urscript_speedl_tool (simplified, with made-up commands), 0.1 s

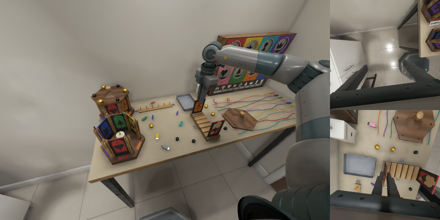R 201 408 528, 0 100 0, 29 0 -96, 13. L -625 230 157, 0 100 0, 96 0 28, 128. Base. Head -16 42. Camera 526, 0 67 74, 100 0 0

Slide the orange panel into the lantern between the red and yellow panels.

right: speedl(in_tool([-0.007, -0.001, -0.002, 0.07, 0.03, 0.00]), a=5)
right: rq_move(255)
left: speedl(in_tool([0.000, 0.000, 0.000, 0.00, 0.00, 0.00]), a=5)
left: rq_move(0)
set_base([0.000, 0.000, 0.00])
set_head([0.00, 0.00])
